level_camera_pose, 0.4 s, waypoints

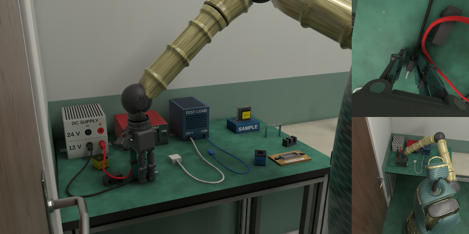R -105 483 914, 3 100 1, -56 1 83, 32. Base. Camera 505, 0 32 95, 100 1 0
R474621479503600501444501583032 B500500500

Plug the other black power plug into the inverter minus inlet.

R472621478503600501444500583032
